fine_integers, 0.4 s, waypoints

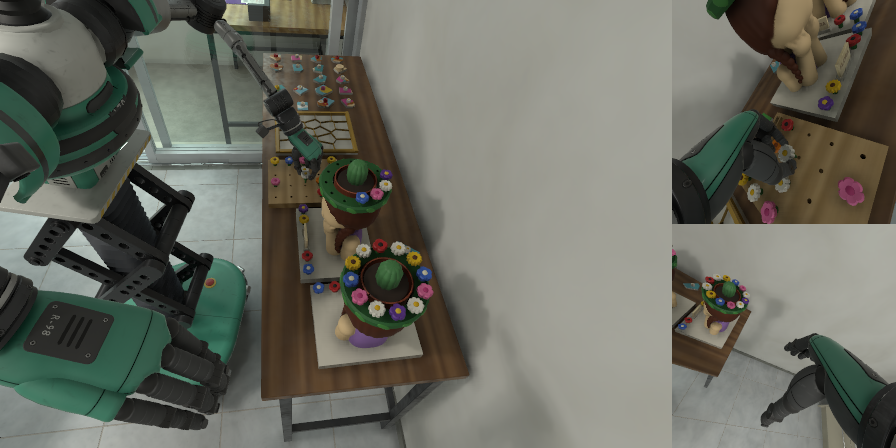R 367 -461 454, 0 0 -100, 100 0 0, 96, tips 15 -12 123, 21 106 124, 4 106 125, -13 107 122, -28 104 102. L 443 234 69, 0 0 -100, -90 44 0, 11, tips 15 -27 124, 15 -64 125, 7 -43 72, -10 -40 64, -21 -39 58. Base. Camera 510 -557 814, 4 63 -77, 99 6 10
36749,-46137,45425,-22204,-22210,-2,9600,1495,-1203,12307,2111,10564,12424,395,10633,12533,-1254,10668,12163,-2815,10435,10223,44298,23363,6907,16635,-26589,15,1144,1511,-2729,12428,1525,-6419,12495,660,-4325,7188,-959,-4043,6386,-2149,-3931,5809,0,0,0

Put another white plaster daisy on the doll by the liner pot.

36761,-46191,45433,-22210,-22212,6,9600,1492,-1200,12307,2112,10562,12425,393,10631,12533,-1256,10666,12164,-2816,10434,10224,45355,22423,14907,16434,-26698,-3,0,1617,-4077,12056,1725,-5019,12095,663,-4328,6795,-953,-4004,5934,-2085,-3929,5460,-23,26,0
